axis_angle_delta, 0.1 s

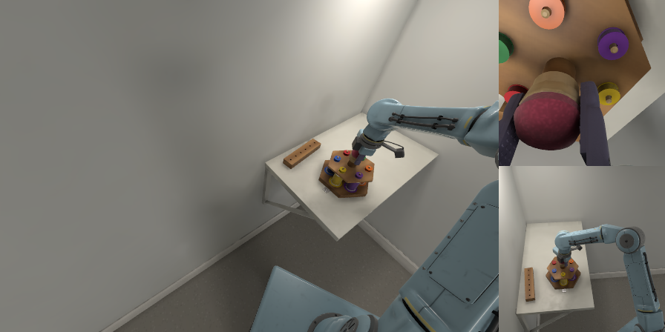R 601 65 140, 0 0 -100, -99 -17 0, 46. Base. Camera 10 218 656, 59 28 -76, 43 -90 0

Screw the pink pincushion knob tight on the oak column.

position: -0.1 0.8 0.2; rotation: 0.00 0.00 -1.00 17.7; gripper: 4.1
base: 0.0 0.0 0.0
